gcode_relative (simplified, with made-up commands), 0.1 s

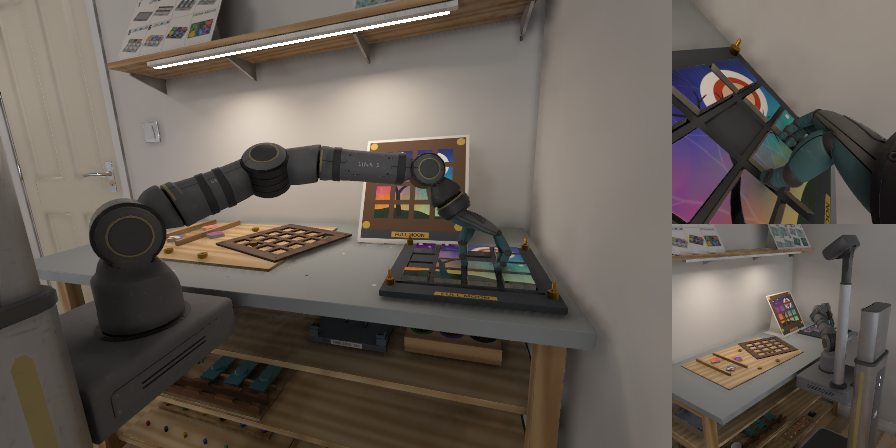R 374 -559 33, 0 -1 -100, -1 -100 1, 47, tips 13 9 105, 18 69 106, 4 67 105. Base. Camera -321 -523 273, 91 36 -22, 35 -93 -6

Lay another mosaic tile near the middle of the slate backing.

G91 G1 X-0.2 Y0.2 Z0.8 A0.0 B0.0 C0.0 S53.7
M100 (thumb) -1.0 -0.9 -1.0
